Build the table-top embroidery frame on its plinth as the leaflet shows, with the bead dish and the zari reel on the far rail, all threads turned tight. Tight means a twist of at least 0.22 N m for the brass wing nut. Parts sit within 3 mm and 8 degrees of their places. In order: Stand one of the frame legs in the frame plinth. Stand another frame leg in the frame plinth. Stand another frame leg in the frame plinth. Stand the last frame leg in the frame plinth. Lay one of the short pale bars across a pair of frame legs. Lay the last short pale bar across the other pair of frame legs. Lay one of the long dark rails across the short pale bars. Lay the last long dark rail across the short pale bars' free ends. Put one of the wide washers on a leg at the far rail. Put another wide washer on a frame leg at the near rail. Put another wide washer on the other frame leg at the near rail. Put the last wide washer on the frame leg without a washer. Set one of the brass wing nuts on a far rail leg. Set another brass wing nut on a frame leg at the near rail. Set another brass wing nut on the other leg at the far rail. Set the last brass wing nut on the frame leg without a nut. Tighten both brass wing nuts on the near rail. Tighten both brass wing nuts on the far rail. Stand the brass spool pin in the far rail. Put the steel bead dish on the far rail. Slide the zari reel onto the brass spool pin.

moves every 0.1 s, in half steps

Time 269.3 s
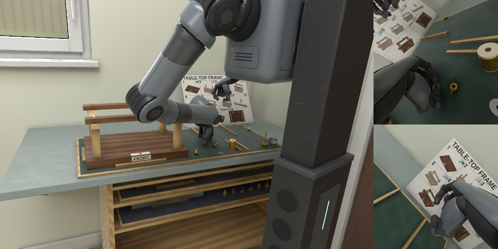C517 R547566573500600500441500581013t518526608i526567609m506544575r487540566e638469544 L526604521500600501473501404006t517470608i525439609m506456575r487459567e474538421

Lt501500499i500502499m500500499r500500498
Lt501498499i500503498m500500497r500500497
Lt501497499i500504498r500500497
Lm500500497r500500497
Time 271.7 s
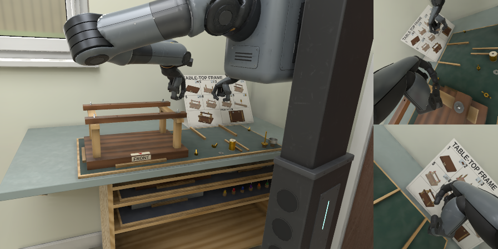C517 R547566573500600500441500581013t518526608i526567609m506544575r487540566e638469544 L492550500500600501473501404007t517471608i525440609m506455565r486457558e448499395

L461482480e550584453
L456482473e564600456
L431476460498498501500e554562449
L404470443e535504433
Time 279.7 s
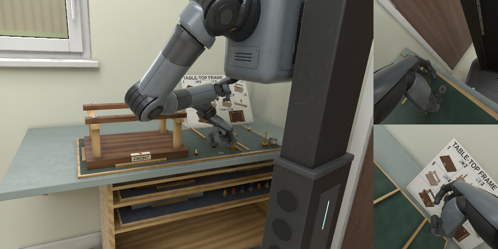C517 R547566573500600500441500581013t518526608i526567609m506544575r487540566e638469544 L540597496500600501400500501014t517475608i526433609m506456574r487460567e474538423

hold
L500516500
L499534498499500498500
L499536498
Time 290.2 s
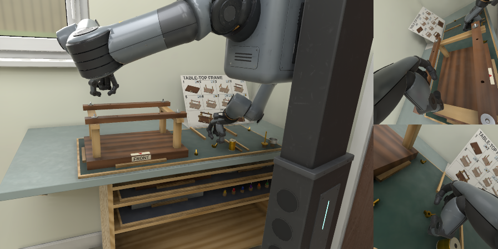C517 R536597511498600506463493593013t518526608i526567609m506544575r487540566e603514543 L426546485500600500446500416014t517475608i526433609m506456575r487460567e452506388

R499538503
R500530500
R500516500
hold
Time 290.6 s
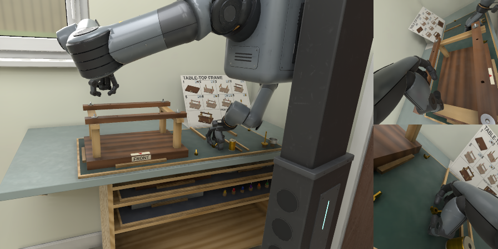C517 R535605511498600506463493593013t517526607i526567609m506544575r487540566e602517541 L426546485500600500446500416014t517475608i526433609m506456575r487460567e452506388

hold
R502502499
R501502497500502500500
Re494498500
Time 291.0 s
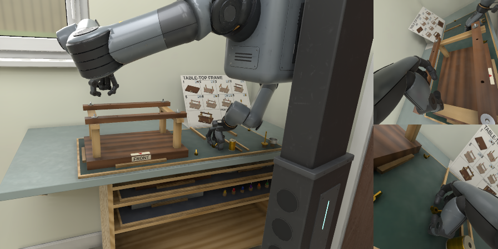C517 R535605511498600506464494593012t517527607i526567609m506544575r487540566e602517541 L426546485500600500446500416014t517475608i526433609m506456575r487460567e452506388

hold
Rt500498501
hold
Rt500501501i500497500
Rt500504501i500495500
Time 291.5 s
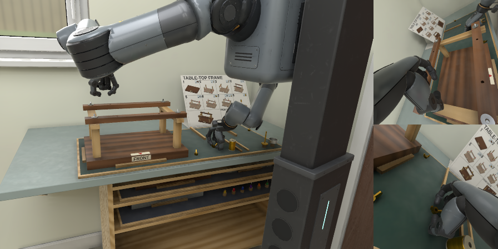C517 R535605511498600506464494593012t517527607i526567609m506544575r487540566e601517541 L426546485500600500446500416014t517475608i526433609m506456575r487460567e452506388

Ri500495500
R500502500500500500500t500503500i500495500
Ri499495500
R499502503t500502500i499495500
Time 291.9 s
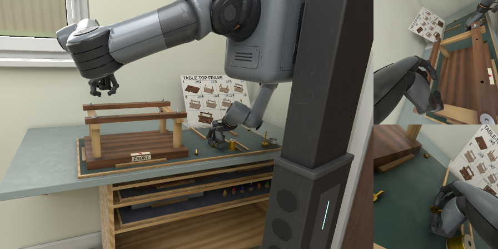C517 R535605510498600506464494593006t517530607i525560609m506544575r487540566e601517541 L426546484500600500446500416014t517475608i526433609m506456575r487460567e452506388

Rt500503500i499494499
Ri500499499
Rt501501499i500498498m500500499
Rt501502499i500497498m500500497r500500497
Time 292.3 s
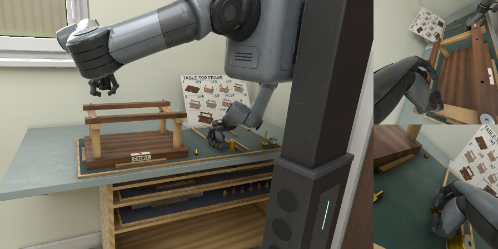C517 R535605510498600506464494593004t517530608i525558609m506544575r487540566e601517541 L426546484500600500446500416014t517475608i526433609m506456575r487460567e452506388

hold
Rt501504499i500496499m500500497r500500497
Rm500500497r500500497
Rm500500497r500500497
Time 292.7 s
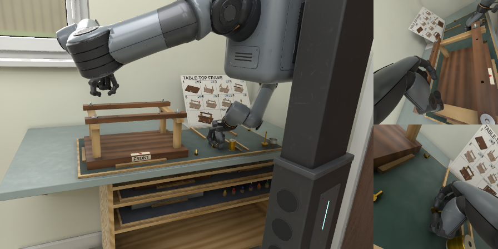C517 R535605511498600506464494593003t517530607i525556609m506544571r487540563e601517541 L426546484500600500446500416014t517475608i526433609m506456575r487460567e452506388

Ri500496498m500500497r500500497
R500500500
R500494500m500500497r500501498
R500488500t500504499i500497499
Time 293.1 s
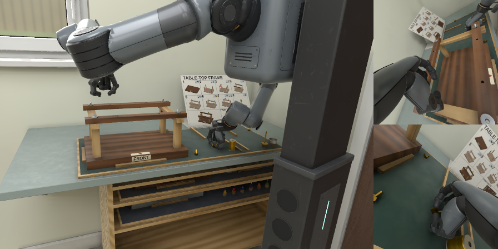C517 R535604511498600506464494593003t517530607i525556609m506544568r487541559e601517541 L426546485500600500446500416014t517475608i526433609m506456575r487460567e452506388

R500482500t500503499i500498499r500501500
R500476500m500500501
R498464501r500500502
R494448502m500500502e502476514
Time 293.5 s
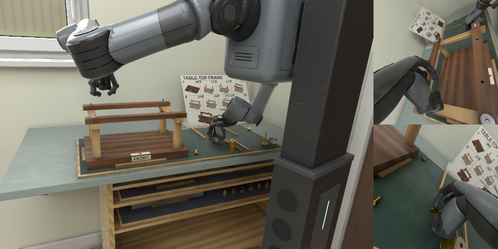C517 R535599511498600506464494593003t516530607i525556609m506544567r487541560e603515543 L426546485500600500446500416014t517475608i526433609m506456575r487460567e452506388

R485428506e497466519
R472410512e496460521
R454400515e484458520
R438400522498498501500e475456517
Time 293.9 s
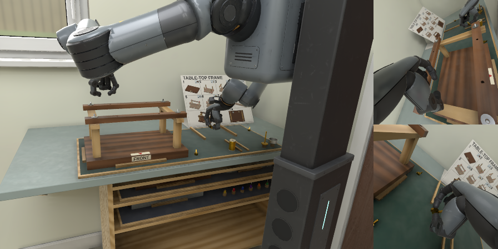C517 R529581513497600506464494593003t516530607i525556609m506544568r487541561e601506547 L426546485500600500446500416014t517475608i526433609m506456575r487460567e452506388

R422408526e465458515
R414414532e456462510
R406424535501500502500e448466505
R400432536e444468502
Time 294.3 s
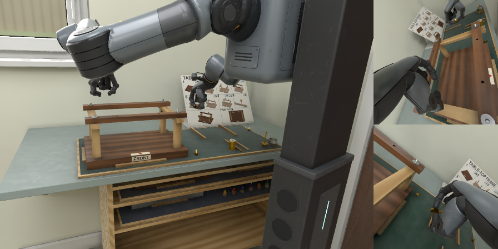C517 R511562520496600505463494593003t516530607i525556609m506544568r487541561e592498549 L426546485500600500446500416014t517475608i526433609m506456575r487460567e452506388

R396442537501498502500e439472495
R395452538e440478491
R396468537e437484485
R402482535499498503500i500497499e443488483
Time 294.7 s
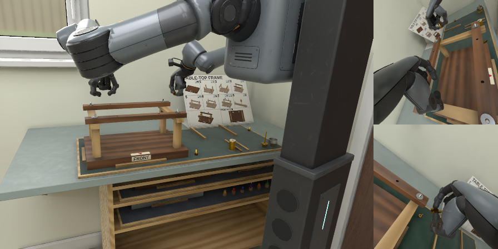C517 R489552527496600505462494592003t516530607i525556609m506544568r487541561e579493547 L426546485500600500446500416014t517475608i526433609m506456575r487460567e452506388

R426506529t502504499
R454524519t502505499i500496499m500500499r500500499
R480522509i500495498m500501498
Rr500501498
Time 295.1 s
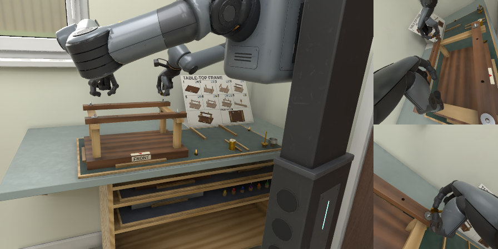C517 R477554532496600504461494592003t517531608i525556610m506544567r487541560e571494544 L426546485500600500446500416014t517475608i526433609m506456575r487460567e452506388

Ri500496498m500500498
R503500501501500502500t501503499i500497498m500499500
Rm500500501r500499501
R500502500m500500502r500499502
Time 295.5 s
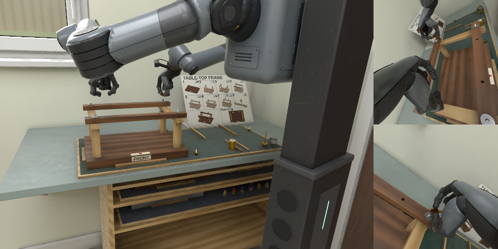C517 R477554532495600504462494592003t517531608i525556610m506544566r487542559e572494544 L426546485500600500446500416014t517475608i526433609m506456575r487460567e452506388

R501512497504500498500
R501520497507500497500
R501520497
R500518500
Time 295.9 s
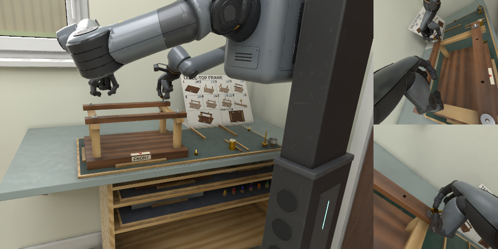C517 R477558532496600508461491592003t517531608i525556609m506544568r487541561e570495543 L426546485500600500446500416014t517475608i526433609m506456575r487460567e452506388

hold
R500504500502500499500
hold
hold
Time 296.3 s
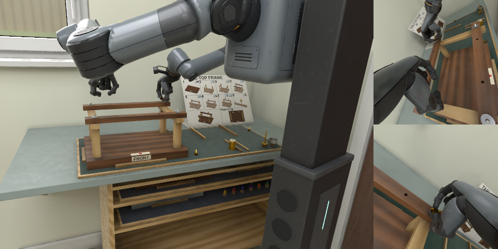C517 R477559532496600509461491592003t517531608i525556609m506544568r487541561e570496542 L426546485500600500446500416014t517475608i526433609m506456575r487460567e452506388

R502502499
R503504501
R501504502
hold
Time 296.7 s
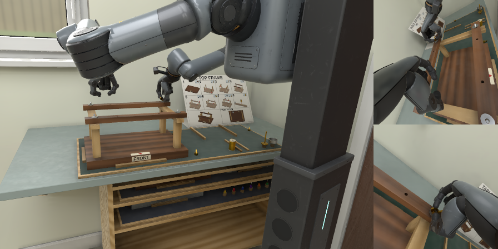C517 R477560532496600509461491592003t517531608i525556609m506544568r487541561e570496542 L426546485500600500446500416014t517475608i526433609m506456575r487460567e452506388

hold
Rt501502499i500498499
Rt500501500i500499500
Rt500499500i500501500
Rt500499500i500501500
Rt500498500i500502500
Rt500497500i500503500
Rt500497500
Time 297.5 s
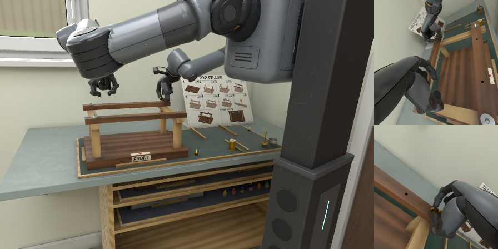C517 R477560532496600509461491592006t517529608i525558610m506544568r487541561e570496542 L426546485500600500446500416014t517475608i526433609m506456575r487460567e452506388

Rt500499500i500504500m500500501r500500501
Rt500502500m500500504r500499503
Rt500503500i500502499m500500505r500499504
Rm500500505r500499504
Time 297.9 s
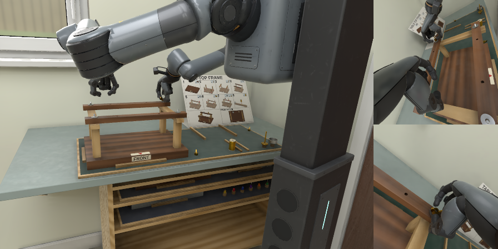C517 R477560532496600509461491592008t517528608i525563609m506544571r487540563e570496542 L426546485500600500446500416014t517475608i526433609m506456575r487460567e452506388

Rr500500503
hold
R502496499t500497500i500504500
R504472500e503482507
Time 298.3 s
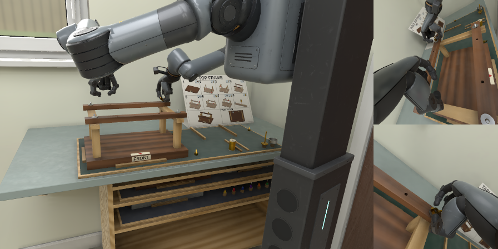C517 R477559532496600509461491592010t517528608i526565609m506544574r487540566e570496542 L426546485500600500446500416014t517475608i526433609m506456575r487460567e452506388

R513448505e515472515
R550452520e549472529
R591472535e591480540
R616492544498498501500e617480540
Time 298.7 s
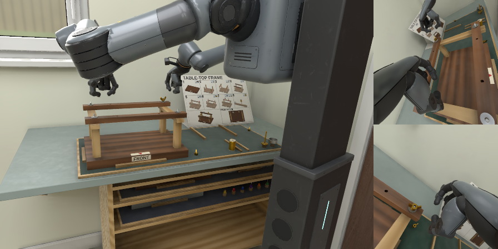C517 R490551537496600509461490592013t517526608i526567609m506544574r487540566e580491548 L426547484500600500446500416014t517475608i526433609m506456575r487460567e452506388

R624504547m500500501e628478531
R627514548
R623518546498500496500
R622522546
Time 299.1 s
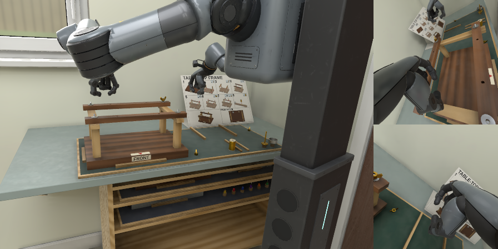C517 R514553546496600508460491591013t517526608i526567609m506544575r487540566e609487552 L426546485500600500446500416014t517475608i526433609m506456575r487460567e452506388

R619526545e624468480
R622532546499498498500e619460469
R622534546e613458459
R620538543
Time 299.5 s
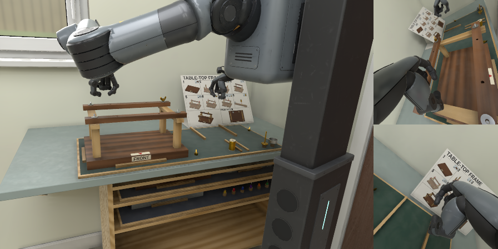C517 R543560557497600507459492591013t517526608i526567609m506544575r487540566e634479546 L426547485500600500446500416014t517475608i526433609m506456575r487460567e452506388

R618542543
R614546543
R614554543497498499500
R609562541
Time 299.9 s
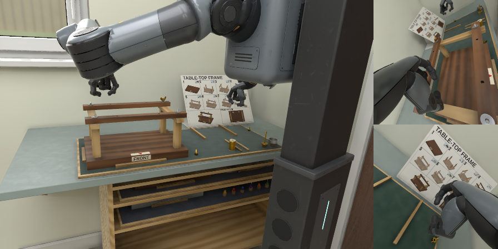C517 R567571566497600506459493591013t517526608i526567609m506544575r487540566e651472535 L426546484500600500446500416014t517475608i526433609m506456575r487460567e452506388

R604570541
R592582537
R578590530e500524504
R553588519500498500500
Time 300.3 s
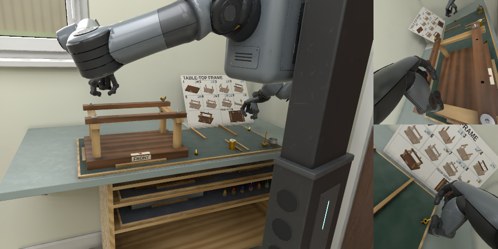C517 R586589573497600506458493591013t517526608i526567609m506544575r487540566e654474532 L426546485500600500446500416014t517475608i526433609m506456575r487460567e452506388

R526574511
R510546504
R503514501
hold
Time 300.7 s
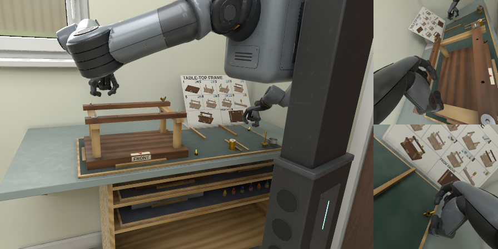C517 R588597574497600506458493590013t517526608i526567609m506544575r487540566e653481534 L426546485500600500446500416014t517475608i526433609m506456575r487460567e452505388

hold
hold
hold
R497518503
R493536505
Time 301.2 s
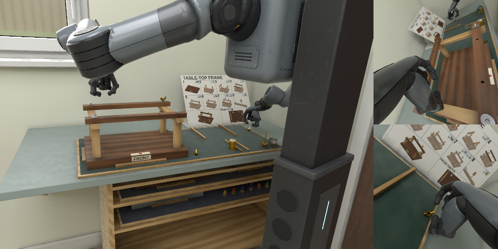C517 R588598574497600506458493590013t517526608i526567609m506544575r487540566e652482534 L426546485500600500446500416014t517475608i526433609m506456575r487460567e452505388

R494540502498500501500
R498532501
R500516500
hold
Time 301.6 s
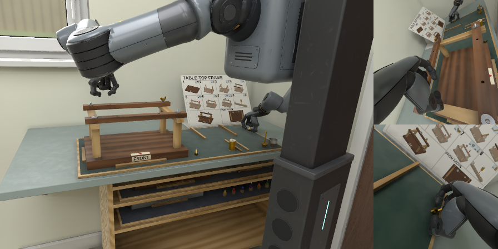C517 R587605575497600505458494590012t517526607i526567609m506544575r487540566e650487535 L426546485500600500446500416014t517475608i526433609m506456575r487460567e452505388

Rt501499500
hold
Rt501502500i500498500
Rt500504500i499495500
hold
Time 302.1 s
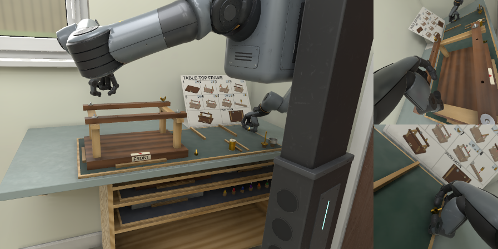C517 R587605574497600505458494590010t517527607i526565609m506544575r487540566e650487535 L426546485500600500446500416014t517475608i526433609m506456575r487460567e452505388

Rt500503500i500495500
Rt500502500i500495500
Ri500495500
Rt500502500i500495500
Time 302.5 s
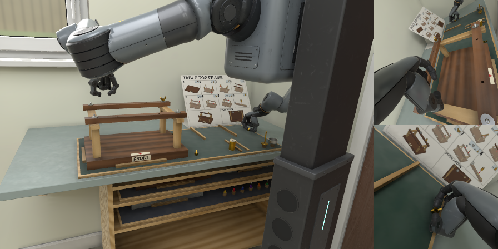C517 R587605574497600505458494590004t517531607i525557609m506544575r487540566e650487535 L426546485500600500446500416014t517475608i526433609m506456575r487460567e452505388

Rt500500501i500501500
Rt500501500i500499499m500500499
Rt501502499i500497498m500500497r500500497
hold
R500502500t500504498i499495498m500500497r500500497
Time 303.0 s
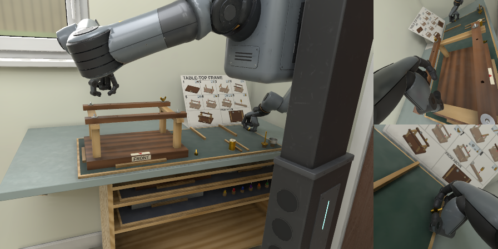C517 R587605575497600505458494590003t518531607i525557609m506544573r487540564e650487535 L426546485500600500446500416014t517475608i526433609m506456575r487460567e452505388

Rt500504499m500500497r500500497
Rm500500497r500500497
Rm500500497r500500497
R500500500m500500497
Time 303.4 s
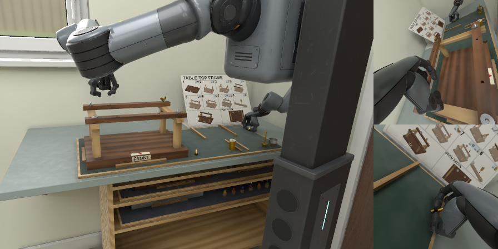C517 R587605574497600505458494590002t517531607i525556609m506544569r487540560e650487535 L426546485500600500446500416014t517475608i526433609m506456575r487460567e452505388

R500494500m500500497r500501498
R500486500
R501482502
R500476500
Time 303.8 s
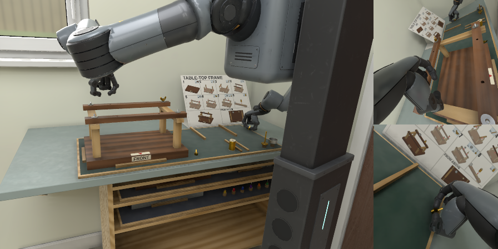C517 R587602575497600505458494590002t517531607i525556609m506544566r487541559e651485535 L426546485500600500446500416014t517475608i526433609m506456575r487460567e452505388

R497462499
R491446499
R471426497500498500500
R448412490501494502500 L500500500
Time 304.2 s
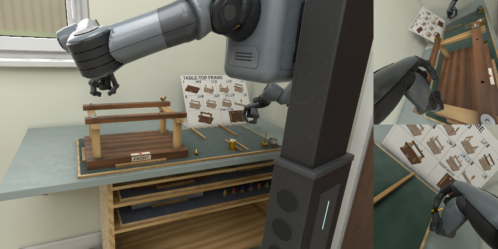C517 R585591574497600505457494590002t517531607i525556609m506544566r487541559e653478533 L426546485500600500446500416014t517475608i526433609m506456575r487460567e452505388

R424408480501494502500
R408416472501494502500e485476511
R399426460501492502500e475492519
R395434453501492502500e472502525
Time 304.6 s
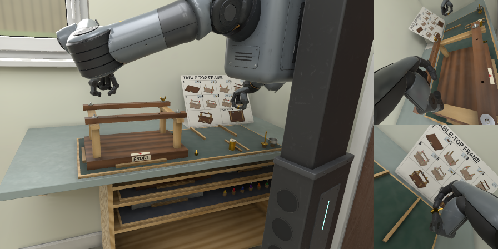C517 R566573568495600506453492588002t517531607i525556609m506544566r487541559e651472535 L426546485500600500446500416014t517475608i526433609m506456575r487460567e452505388

R395442442501494502500e461516532
R398450434503494501500e454522539
R399456425503492501500e440530543
R402460422501492502500e427536542
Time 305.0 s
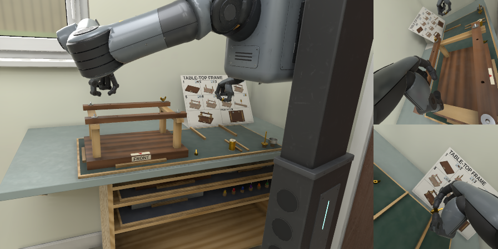C517 R544562555493600507448491585002t517531607i525556609m506544566r487541559e641476542 L426546485499600500446500416014t517475608i526433609m506456575r487460567e452505388

R405464414501494502500e419540541
R408468411501494502500e405540538
R411472403501492502500e391544531
R415476401501492502500e386542522
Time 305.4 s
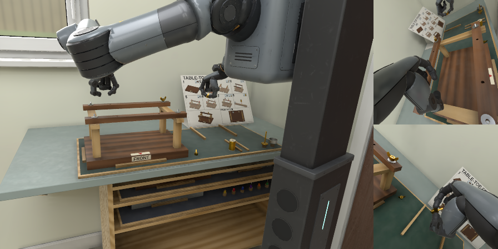C517 R524555535492599507444490582002t517531607i525556609m506544566r487541559e621485550 L426546485499600500446500416014t517475608i526433609m506456575r487460567e452506388

R419480395501494502500e377546511
R423484394501494502500e371546498
R425488390501494502500e370542485
R431494388501494502500e373540471
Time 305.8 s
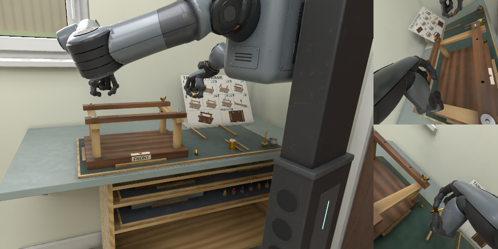C517 R507552513491599507441489580002t517531607i525556609m506544566r487541559e594495550 L426547485500600500446500416014t517475608i526433609m506456575r487460567e452506388

R438498389501494502500e381538459
R447506394501494502500e395536451
R460516417501494502500e423528457
R476522443
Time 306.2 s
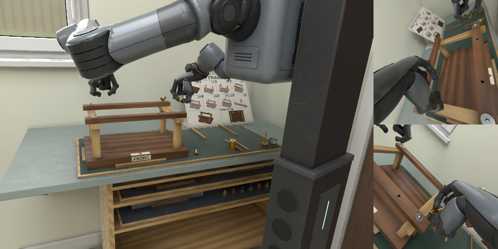C517 R496553491490599508438487577002t517531607i525556609m506544566r487541559e571502541 L426546484500600500446500416014t517475608i526433609m506456575r487460567e452506388

R491516473498498501500
hold
R501500502
hold
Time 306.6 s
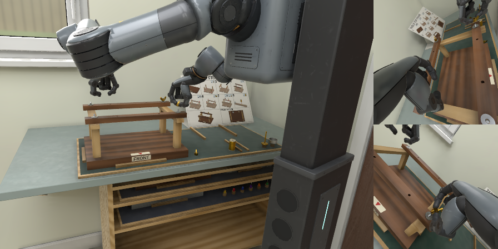C517 R494555488489599507437488577002t517531607i525556609m506544566r487541559e569504539 L426546485500600500446500416014t517475608i526433609m506456575r487460567e452506388

R500502500499500498500
R498510501499498492500
R499516503499498487500
R499518503500500489500
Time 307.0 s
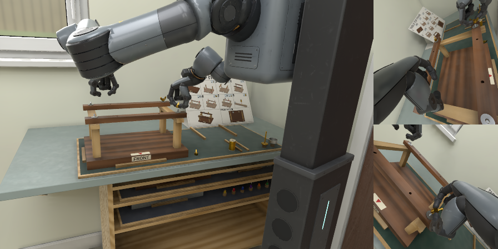C517 R494557488494600506436491576002t517531607i525556609m506544566r487541559e568504538 L426546485500600500446500416014t517475608i526433609m506456575r487460567e452506388

R501518502
hold
hold
R500500500
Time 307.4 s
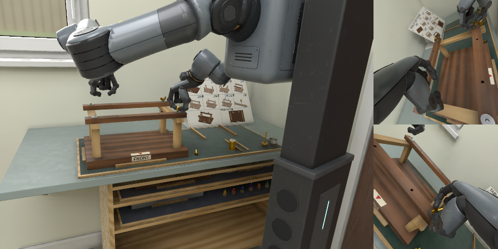C517 R494559488496600507436493576002t517531607i525556609m506544566r487541559e568505538 L426546485500600500446500416014t517475608i526433609m506456575r487460567e452506388

hold
Rt502504498i500497499m500501499r500501499
R500502500
R500506500
